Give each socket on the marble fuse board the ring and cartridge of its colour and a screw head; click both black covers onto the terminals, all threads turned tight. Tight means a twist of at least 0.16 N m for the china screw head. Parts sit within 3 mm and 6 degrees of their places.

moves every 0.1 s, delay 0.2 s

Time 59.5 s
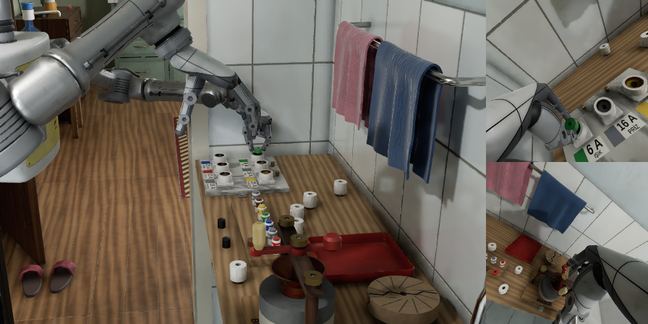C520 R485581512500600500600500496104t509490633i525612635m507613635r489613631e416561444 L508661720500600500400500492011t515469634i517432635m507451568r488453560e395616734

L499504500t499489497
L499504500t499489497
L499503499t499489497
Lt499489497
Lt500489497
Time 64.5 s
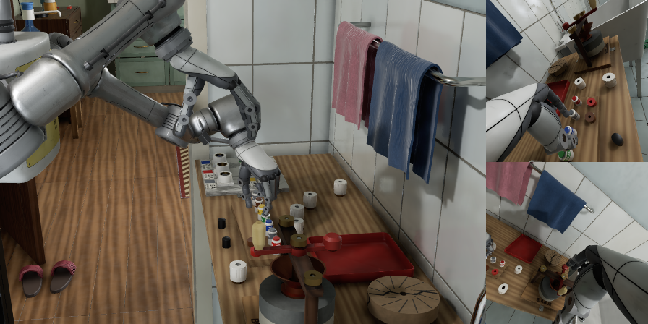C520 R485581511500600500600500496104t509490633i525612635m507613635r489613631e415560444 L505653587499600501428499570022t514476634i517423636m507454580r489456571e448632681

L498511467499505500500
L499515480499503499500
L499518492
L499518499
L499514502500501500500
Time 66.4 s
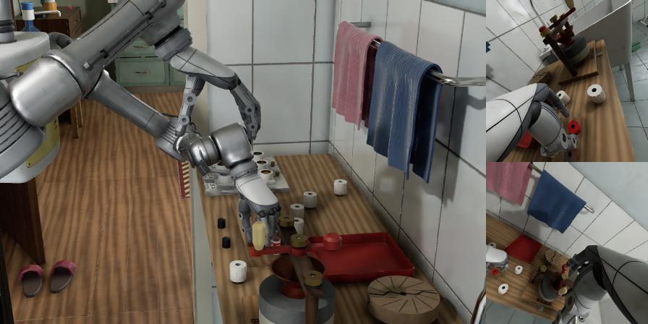C520 R485581511500600500600500496104t509490633i525612635m507613635r489613631e416560444 L504665569500600500436500576022t514476634i517423636m507454580r489456571e451637665

L499504501t501496500i500506500
L499502501t501496500i500506500
Li500506500
Lt500499500i500503499
L499499501t500495499i501506498m500499499r500500499
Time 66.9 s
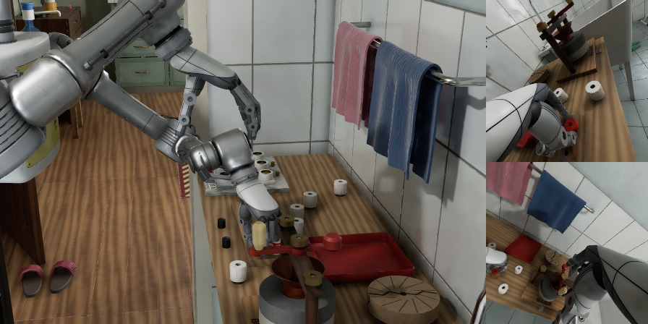C520 R485581511500600500600500496104t509490633i525612635m507613635r489613631e416560444 L504669569500600500436500576012t515470634i516430636m507454580r489456571e450638665

Lt501490498i502510497m500500497r500500497
Lt501489497m500500496
L499498501t501488497i501511497r500500497
L499490501t501488497m500500497r500500497
L499480501t501489497m500500497r500500497
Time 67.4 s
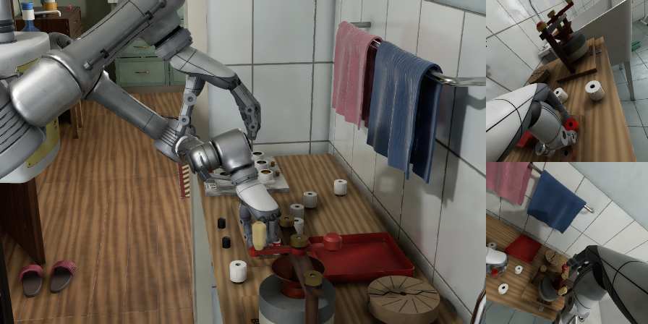C520 R485581511500600500600500496104t509490633i525612635m507613635r489613631e416560444 L504669569500600500436500576010t515470634i517433636m507453577r489456569e450638665

L499472503500499500500t501489497i502512496m500500497r500499497
L498469509500497500500t501489497m500500497r500499497
L495474522500496500500t501489497m500500497r500499497
L492480536500494500500t501488497i502511497m500500497r500499497
L490488547500493500500t501488497m500499497
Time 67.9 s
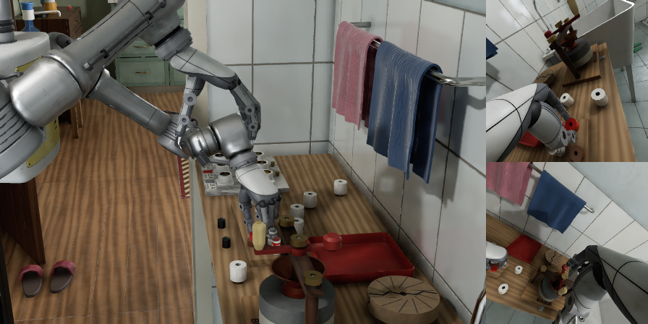C520 R485581511500600500600500496104t509490633i525612635m507613635r489613631e416560444 L504658570500600500434500575010t515469634i517433635m507453572r489455564e452634666

L490495552500492500500t501488497r500499499
L490499554500492501500t501488497r500499499
L489500554500492501500t501488497e477498543
L489500555501492501500t501488497e475496542
L490500555501492501500t501488497e472496540
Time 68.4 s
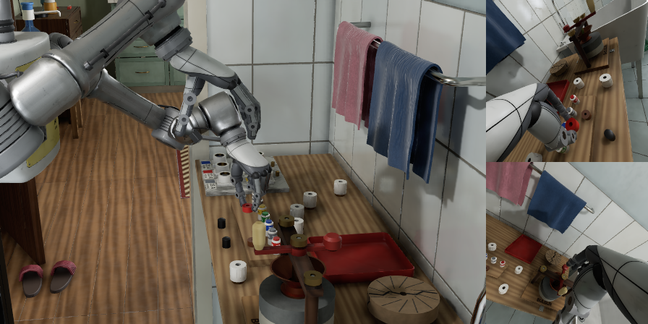C520 R485581511500600500600500496104t509490633i525612635m507613635r489613631e415560444 L500652595500600499424501566011t515469634i517433636m507452568r489454561e444635685

L490501554501493500500t501488497e470494539
L489501554500494500500t501488497
L489500555500494501500t501488497
L489500554501495501500
L490500553501496500500
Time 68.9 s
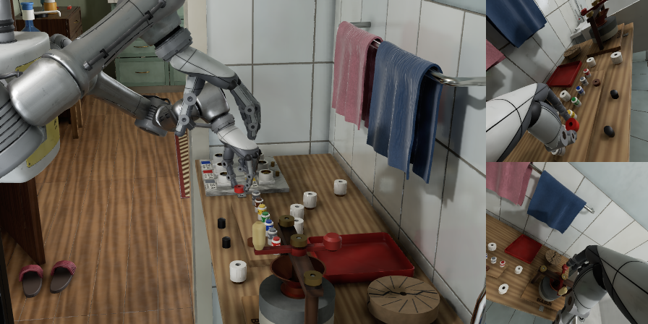C520 R485581511500600500600500496104t509490633i525612635m507613635r489613631e415561444 L494652624501600499416501555011t515469634i517433636m507452568r489454560e427632708

L490499553500496500500
L489499554500497500500
L489499554
L490500553
L490500553
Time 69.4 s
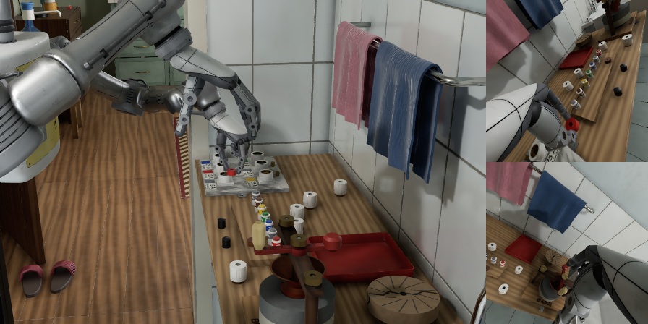C520 R485581511500600500600500496104t509490633i525612635m507613635r489613631e415561444 L488652657500600499412501548011t515469634i517433636m507452568r489454560e401618731

L490500553
L490501552e468471514
L490503547e473476510
L491507541e481481506
L494512528501501501500e488492503
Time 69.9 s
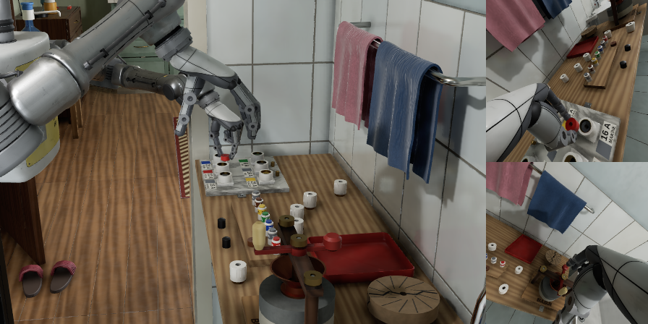C520 R485581512500600500600500496104t509490633i525612635m507613635r489613631e415561444 L483653686500600499412501548011t515469634i517433636m507452568r489454560e382601741

L497515514
L498514504
L499510501
L499505499
hold
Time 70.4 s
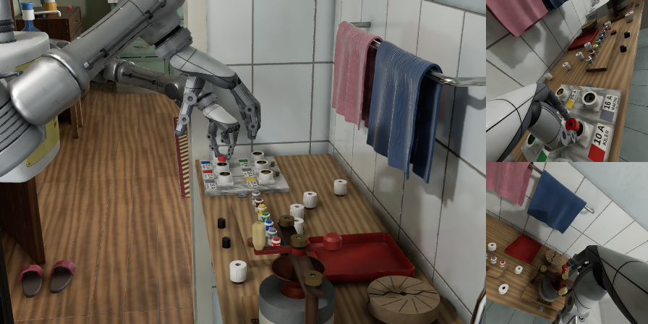C520 R485581512500600500600500496104t509490633i525612635m507613635r489613631e416561444 L481659696499600500413500549011t515469634i517433636m507452568r489454560e378601741

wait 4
L499499499
hold
hold
hold
L499500499
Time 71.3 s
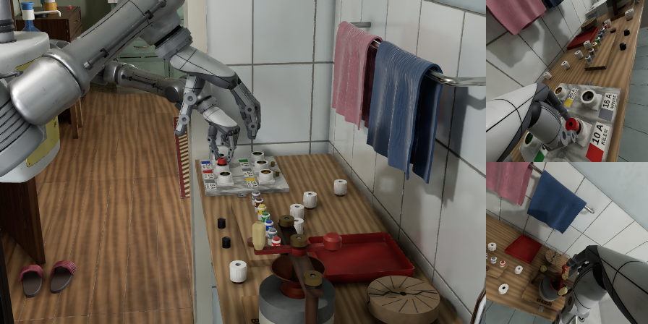C520 R485581512500600500600500496104t509490633i525612635m507613635r489613631e416561444 L481661696499600500413499549011t515469634i517433636m507452568r489454560e378602741

L499502500
L499504500
L499504500
L499503500500500499500
hold
hold
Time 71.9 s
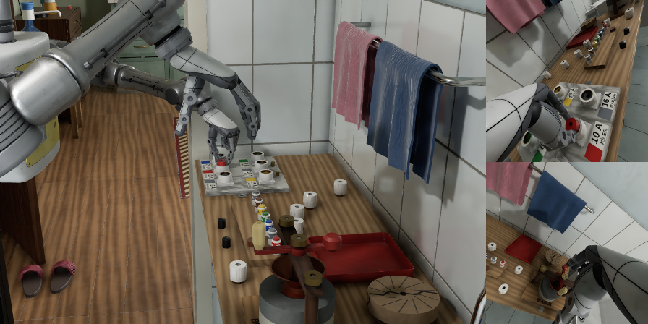C520 R485581512500600500600500496104t509490633i525612635m507613635r489613631e416561444 L481663696500600500413500549011t515469634i517433636m507452568r489454560e378603740

hold
Lt501491498i501508498
L498500500t500497499i500503499
Lt500501500i500499500
L499500500
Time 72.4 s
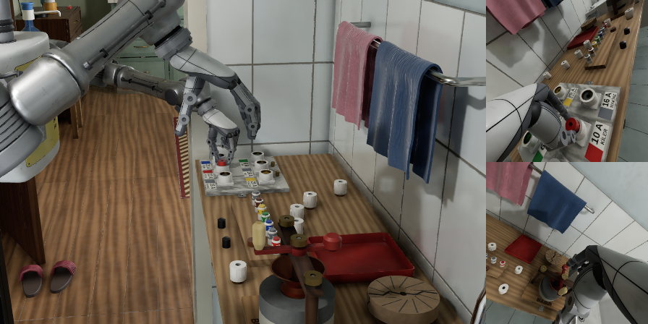C520 R485581512500600500600500496104t509490633i525612635m507613635r489613631e416561444 L481663696501600500413500549011t515470634i517433636m507452568r489454560e378603740

hold
Lt500501500i500499500
Lt500503500i500497500
Lt499507500i500491500m500500502r500501503
Lt499506500i499491500m500500506r500501506
